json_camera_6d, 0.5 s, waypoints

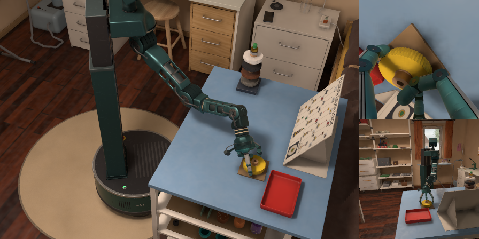R 306 191 1969, 25 78 58, -2 -60 80, 80, tips 0 -64 154, -19 -11 99, -52 30 155. Base. Camera 1545, 1 -71 -70
{"arm": {"position": [0.306, 0.191, 1.969], "rotation": [-0.969, 0.207, 0.134, -0.016, -0.596, 0.803], "gripper": 0.080, "thumb": [0.000, -0.064, 0.154], "index": [-0.019, -0.011, 0.099], "middle": [-0.052, 0.030, 0.155]}, "base": [0.000, 0.000, 0.000]}

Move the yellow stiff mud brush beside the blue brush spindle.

{"arm": {"position": [0.308, 0.105, 1.883], "rotation": [-0.969, 0.207, 0.135, -0.016, -0.595, 0.804], "gripper": 0.065, "thumb": [0.000, -0.056, 0.155], "index": [-0.018, -0.011, 0.099], "middle": [-0.039, 0.023, 0.155]}, "base": [0.000, 0.000, 0.001]}
